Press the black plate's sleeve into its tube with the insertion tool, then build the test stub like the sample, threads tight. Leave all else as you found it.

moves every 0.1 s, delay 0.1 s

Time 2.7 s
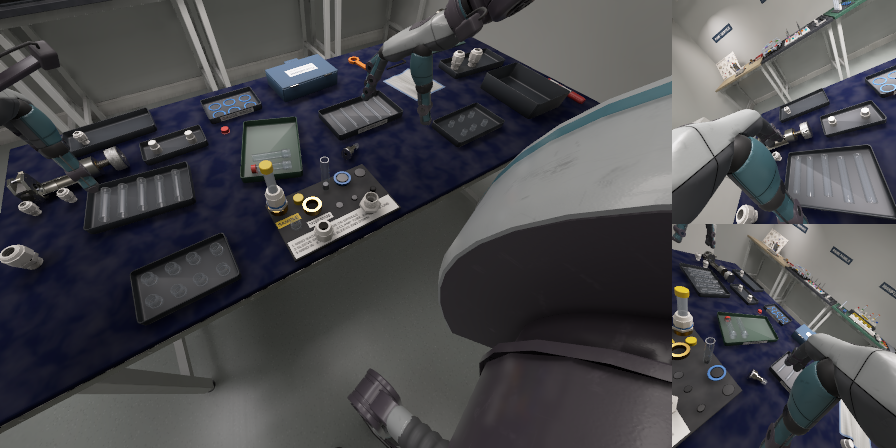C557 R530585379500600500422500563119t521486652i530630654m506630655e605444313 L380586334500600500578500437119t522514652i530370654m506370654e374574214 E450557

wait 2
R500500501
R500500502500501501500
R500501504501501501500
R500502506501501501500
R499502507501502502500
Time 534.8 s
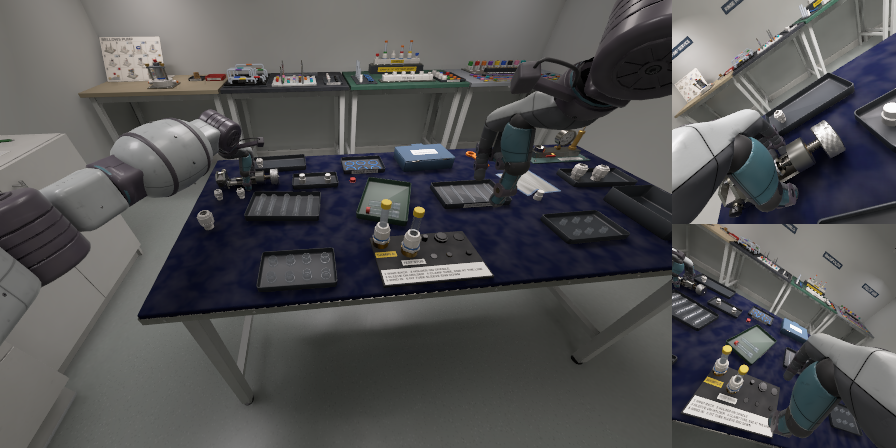C540 R566563351500600500505500600037t522518653i521598655m509555593e662523262 L421622450500600501519501402054t521479653i530405655m506403654e393564313 E499540

Lm500502500
Lt500503500
Lt500501500
Lt499500500
Lt500499500
Lt500498500
L500499500t500497500
L500489500
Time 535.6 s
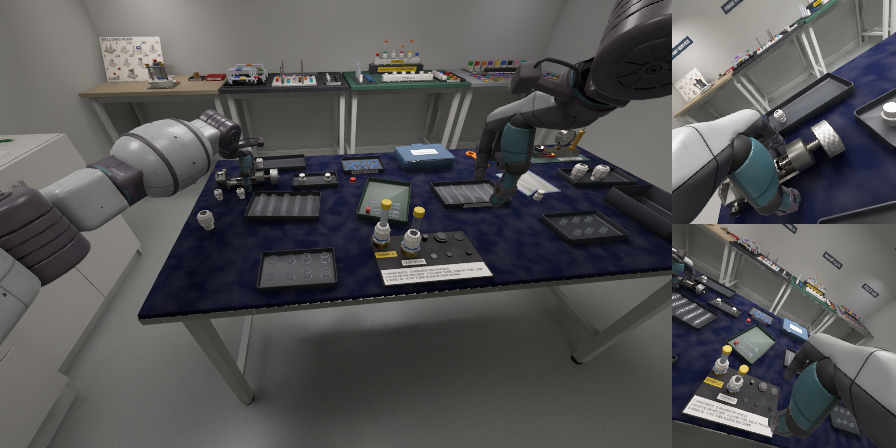C540 R566563351500600500505500600037t522518653i521598655m509555593e662523262 L421622450500600501519501402059t522484653i530404655m506404654e393564313 E499540

L500475500t499497500
L500461500e495481500
L501453498t500498500e494477500
L503451489e488478497
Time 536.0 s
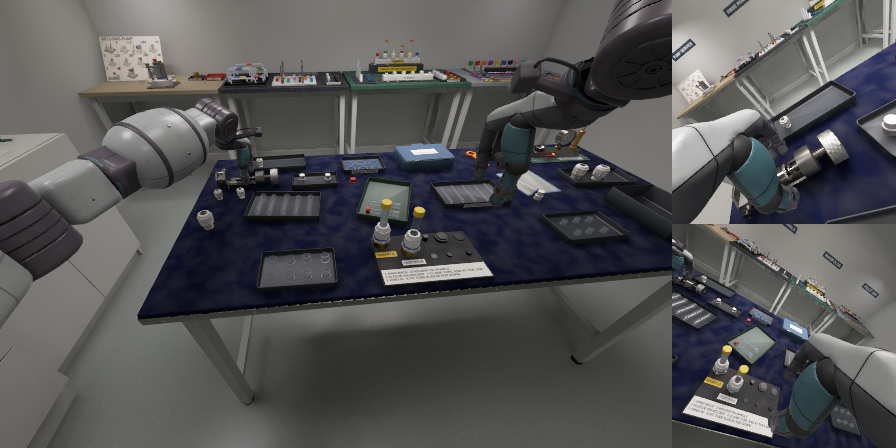C540 R566563350500600500505500600037t522518653i521598655m509555593e662523262 L421612449500600502519502402056t521481653i530404655m506404654e391560313 E499540

L506454478e480482491
L510462464e471487484
L514469453e466490479
L515473447e467491478
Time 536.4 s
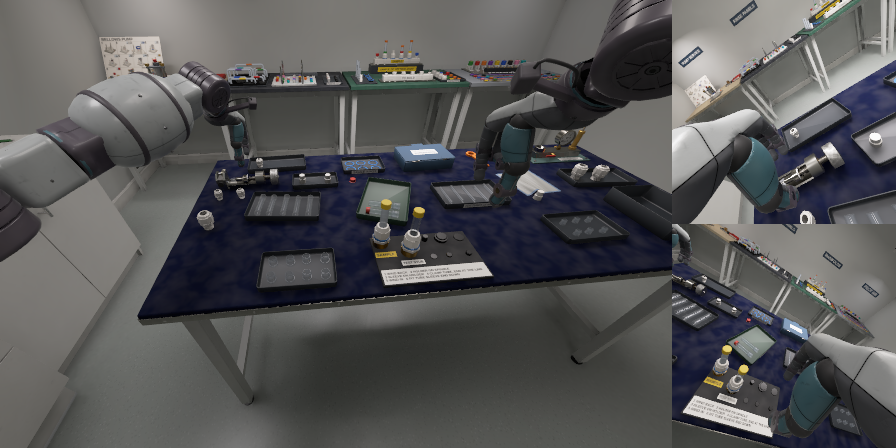C540 R566563351500600500505500600037t522518653i521598655m509555593e662523262 L424593440499600502519502402055t521480653i530404655m506404654e382552308 E499540

L515473447
L516474449
L515477452
L512482461e485492487
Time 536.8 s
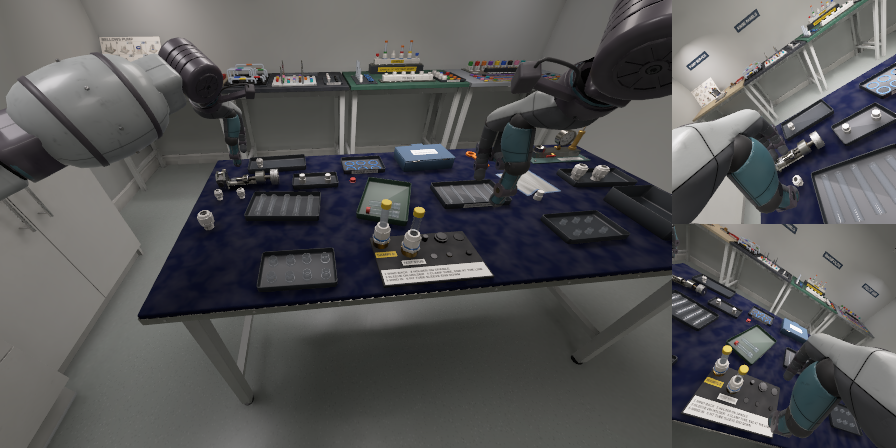C540 R566563351500600500505500600037t522518653i521598655m509555593e662523262 L430582421499600503519503402055t521480653i530404655m506404654e369549299 E499540

L508488473e490493491
L504494486e496497496
Le500498500
hold
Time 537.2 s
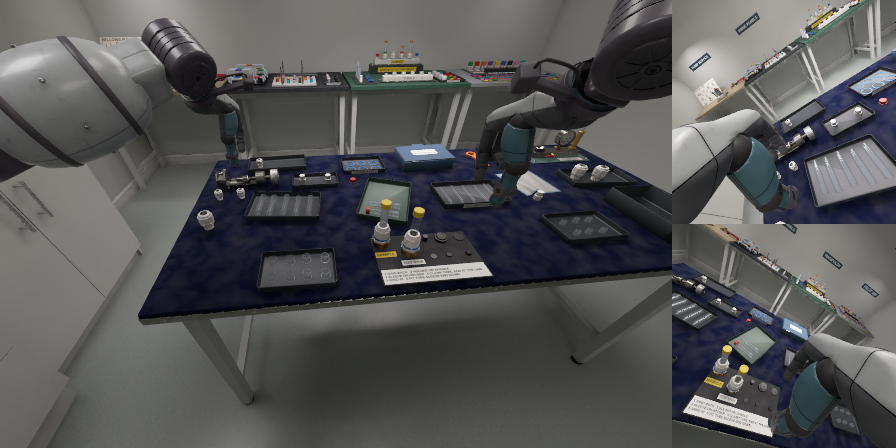C540 R566563351500600500505499600037t522518653i521598655m509555593e662523262 L435575406499600503519503402055t521480653i530404655m506404654e365547295 E499540

hold
hold
hold
L500501500
hold
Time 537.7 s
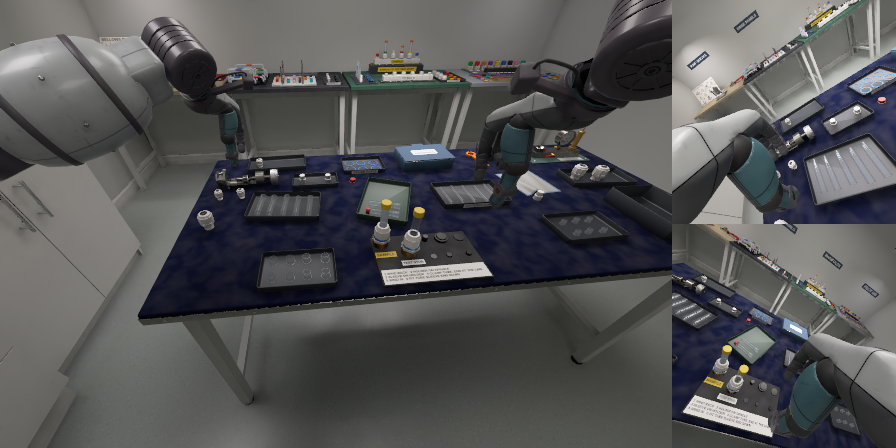C540 R566563351500600500505500600037t522518653i521598655m509555593e662523262 L435575405500600502519502402055t521480653i530404655m506404654e365547295 E499540

hold
hold
hold
hold
